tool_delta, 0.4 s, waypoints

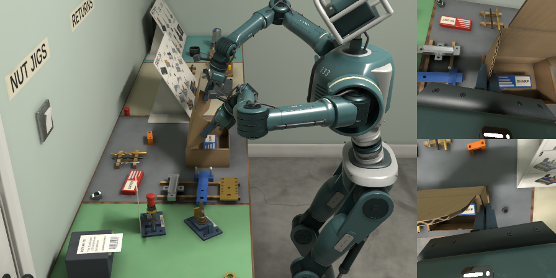R -24 811 1877, -36 93 0, -13 -5 99, 2. L -29 847 1648, -68 72 12, 21 4 98, 3. Base. Camera 985, -1 47 88, 100 2 0

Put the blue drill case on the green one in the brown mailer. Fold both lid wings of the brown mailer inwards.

R474486509495525521501 L478515504512525483501 B500500500
